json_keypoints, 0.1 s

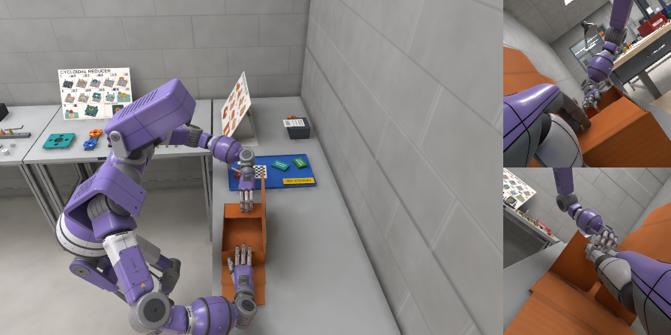R 438 -158 -4, 1 60 -80, 0 80 60, 30, tips 56 104 74, 27 144 96, 4 153 102, -18 143 98. L 448 112 76, 0 -54 -84, -1 84 -54, 58, tips 15 -11 124, 21 -83 125, 4 -85 125, -12 -80 122. Base. Camera 466 -899 1093, 1 78 -62, 100 -1 0
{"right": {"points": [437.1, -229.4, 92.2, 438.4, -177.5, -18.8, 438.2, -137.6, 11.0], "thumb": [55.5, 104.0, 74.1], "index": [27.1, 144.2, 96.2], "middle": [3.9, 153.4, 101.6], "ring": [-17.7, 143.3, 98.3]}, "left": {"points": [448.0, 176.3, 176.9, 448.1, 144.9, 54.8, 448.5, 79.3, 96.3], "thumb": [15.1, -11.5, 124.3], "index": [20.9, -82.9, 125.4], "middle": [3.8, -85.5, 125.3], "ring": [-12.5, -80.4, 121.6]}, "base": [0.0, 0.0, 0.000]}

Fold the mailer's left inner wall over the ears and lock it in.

{"right": {"points": [435.4, -227.6, 81.1, 434.9, -174.8, -28.0, 434.9, -146.2, -8.7], "thumb": [55.7, 103.5, 74.0], "index": [37.0, 131.0, 108.3], "middle": [3.9, 153.1, 102.0], "ring": [-23.7, 129.5, 110.1]}, "left": {"points": [449.1, 160.3, 175.8, 449.0, 144.4, 51.3, 449.4, 77.3, 81.6], "thumb": [15.1, -16.3, 124.3], "index": [20.9, -79.8, 125.3], "middle": [3.9, -84.9, 125.3], "ring": [-12.5, -78.4, 121.6]}, "base": [0.0, -0.1, 0.000]}
